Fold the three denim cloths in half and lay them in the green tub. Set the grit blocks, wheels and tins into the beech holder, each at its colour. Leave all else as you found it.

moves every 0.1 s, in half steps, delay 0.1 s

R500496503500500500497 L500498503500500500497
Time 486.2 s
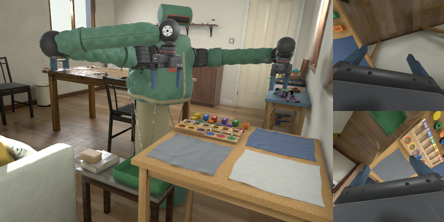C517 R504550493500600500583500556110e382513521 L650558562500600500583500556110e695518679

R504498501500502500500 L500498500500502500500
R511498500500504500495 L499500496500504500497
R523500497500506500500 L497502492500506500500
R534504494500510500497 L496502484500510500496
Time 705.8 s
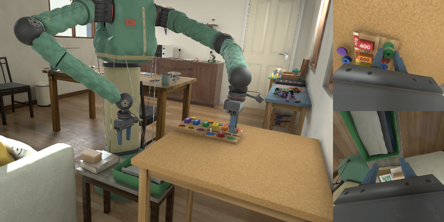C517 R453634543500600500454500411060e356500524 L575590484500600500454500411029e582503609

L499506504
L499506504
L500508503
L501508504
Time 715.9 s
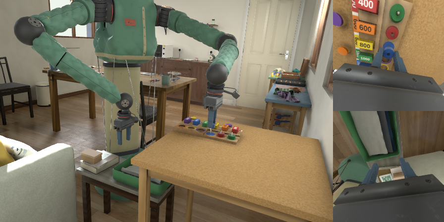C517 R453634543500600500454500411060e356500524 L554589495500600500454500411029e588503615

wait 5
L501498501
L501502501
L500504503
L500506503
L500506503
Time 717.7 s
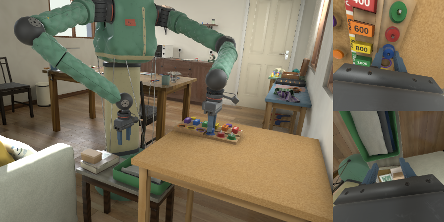C517 R453634543500600500454500411060e356500524 L554594495500600500454500411029e586506614

L500506503
L500506503
L501504501
hold
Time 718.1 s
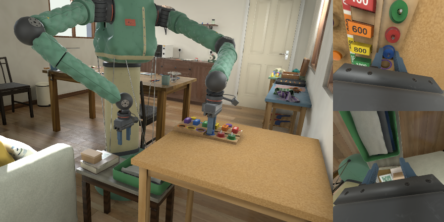C517 R453634543500600500454500411060e356500524 L554596495500600500454500411029e586507614

L500498503
hold
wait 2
L500498503500500500510
L500498503500500500507
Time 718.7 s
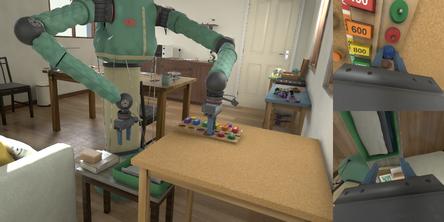C517 R453634543500600500454500411060e356500524 L554597495500600500454500411029e585507614

hold
hold
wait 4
L501492504
L501484504
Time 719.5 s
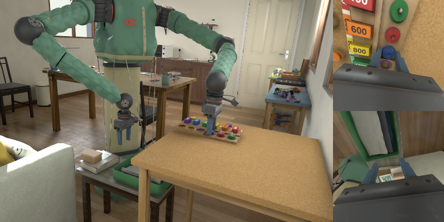C517 R453634543500600500454500411060e356500524 L554597495500600500454500411036e585508614

L501474501
L501466501
L506458508
L513456515e507482499
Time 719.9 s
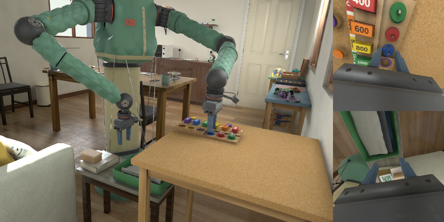C517 R453634543500600500454500411060e356500524 L555593495500600500454500411036e587506614

L524468527
L533480535500500500503
L540494542
L540496542500500500503
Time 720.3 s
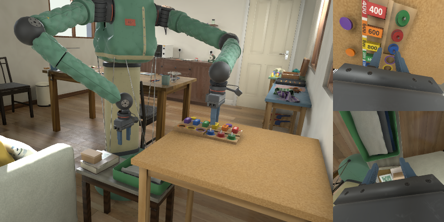C517 R453634543500600500454500411060e356500524 L559587499500600500454500411037e593502619

L538498544
L538496544
L540496542e520500525
L540498542e520498525
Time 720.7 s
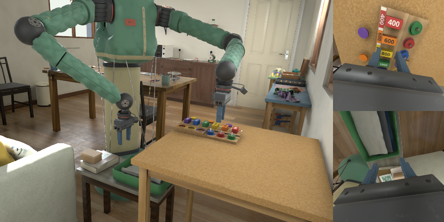C517 R453634543500600500454500411060e356500524 L567586508500600500454500411040e600502628

L540498542
L540500542
L538504541
L534514539
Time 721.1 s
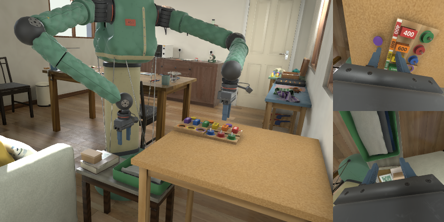C517 R453634543500600500454500411060e356500524 L575586516500600500454500411040e606501636

L526526528
L516536518
L506538508
L501534504
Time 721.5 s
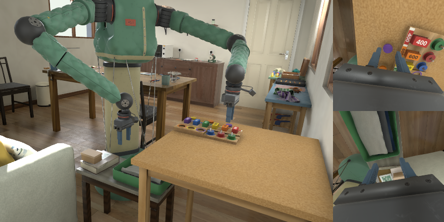C517 R453634543500600500454500411060e356500524 L581592522500600500454500411040e609503641

L499522501
L500512503
L500504503
hold
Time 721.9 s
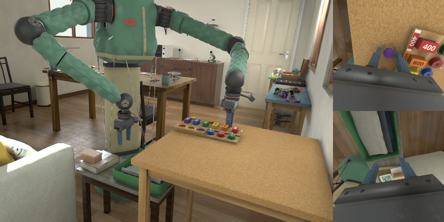C517 R454634543500600500454500411060e356500524 L581598522500600500454500411040e608506641

L499496501500500500496
hold
L501498501500500500496
L501498501500500500496e490502487
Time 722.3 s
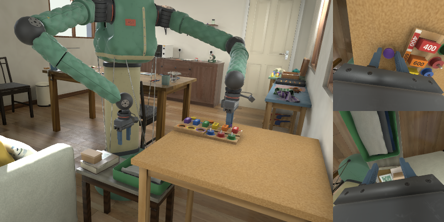C517 R454634543500600500454500411060e356500524 L581598522500600500454500411036e608506641

Le490500484
L499496501500500500496
L499496501500500500496
L500496503500500500496
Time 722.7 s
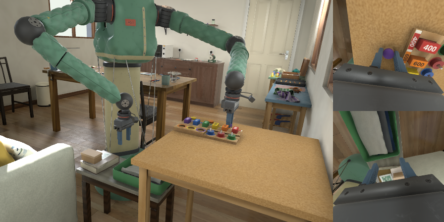C517 R454634543500600500454500411060e356500524 L581598522500600500454500411030e608505641

hold
L500496503499500501496
L499496501499500501505
hold
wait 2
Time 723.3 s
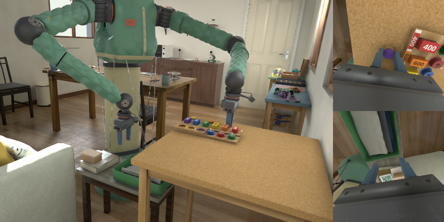C517 R453634543500600500454500411060e356500524 L581598522500600500454500411029e608505641

L501494501
L500490503
L500482503
L500476503
L501470501
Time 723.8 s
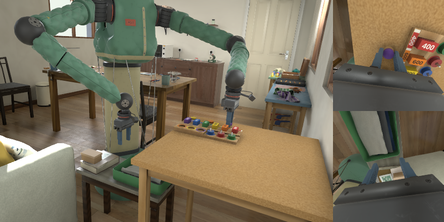C517 R454634543500600500454500411060e356500524 L581596522500600500454500411029e608505641

L499464501
L494458500
L489456497
L479462490
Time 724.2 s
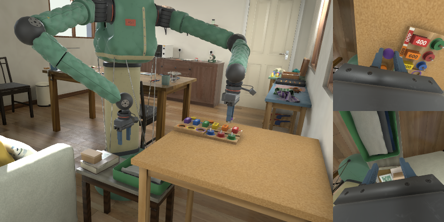C517 R454634543500600500454500411060e356500524 L580589521500600500454500411029e610502642

L466468480
L455482475e470502453
L450492473e466504449
L449496472e463508449
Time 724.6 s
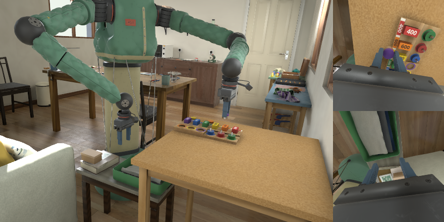C517 R453634543500600500454500411060e356500524 L573584517500600500454500411029e608500637

L449498472e462512451
L448498471
L449498472
L449496472
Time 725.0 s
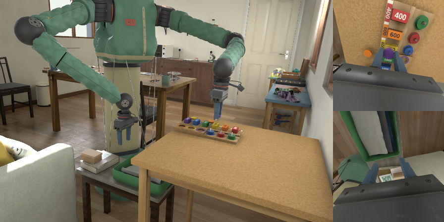C517 R453634543500600500454500411060e356500524 L562584510500600500454500411029e602500630

L449496472
L452496475
L452498475
L457502478e457508455
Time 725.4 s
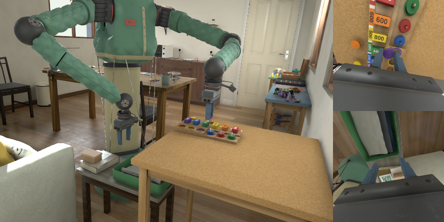C517 R453634543500600500454500411060e356500524 L552584504500600500454500411029e596502622

L463510480
L474518486
L484524493
L496524499
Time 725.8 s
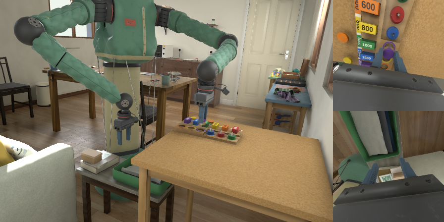C517 R453634543500600500454500411060e356500524 L545587500500600500454500411029e590503617

L499522501
L500512503
L500506503
hold
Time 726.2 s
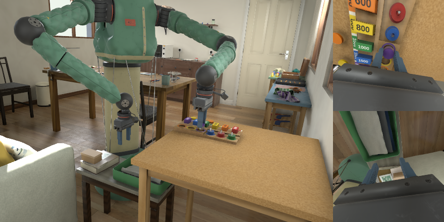C517 R454634543500600500454500411060e356500524 L544592500500600500454500411029e588506616

hold
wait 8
L501498504
L501500504
L500504503
